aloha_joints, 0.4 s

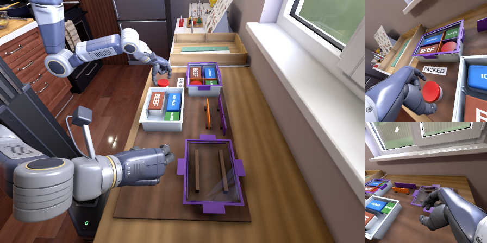R joints 75 4 -48 101 54 -82 -8, 440 -190 146, 0 71 -71, 100 0 0, 20, tips 15 29 125, 23 64 125, 6 64 125, -10 40 66, -22 39 60. L joints 16 -10 -13 110 -27 -72 43, 394 284 65, 0 0 -100, -71 -70 0, 45, tips 15 -6 124, 15 -87 125, 6 -44 74, -10 -40 66, -21 -39 60. Torso joints 731. Base. Camera 528 -445 513, -4 70 -71, 100 3 -3
[0.271, -0.174, -0.219, 1.919, -0.469, -1.260, 0.744, 0.46, 0.015, -0.006, 0.124, 0.015, -0.087, 0.125, 0.006, -0.044, 0.074, -0.010, -0.040, 0.066, -0.021, -0.039, 0.060, 1.302, 0.066, -0.829, 1.770, 0.948, -1.426, -0.135, 0.21, 0.015, 0.029, 0.125, 0.023, 0.064, 0.125, 0.006, 0.064, 0.125, -0.010, 0.040, 0.066, -0.022, 0.039, 0.060, 0.731, 0.000, 0.000, 0.000]

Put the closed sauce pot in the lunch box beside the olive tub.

[0.271, -0.186, -0.217, 1.888, -0.478, -1.220, 0.764, 0.46, 0.015, -0.007, 0.124, 0.015, -0.085, 0.125, 0.006, -0.044, 0.074, -0.010, -0.040, 0.066, -0.021, -0.039, 0.060, 1.302, 0.066, -0.829, 1.769, 0.948, -1.425, -0.136, 0.21, 0.015, 0.030, 0.124, 0.024, 0.065, 0.125, 0.006, 0.064, 0.125, -0.010, 0.040, 0.066, -0.022, 0.039, 0.060, 0.731, 0.000, 0.000, 0.000]
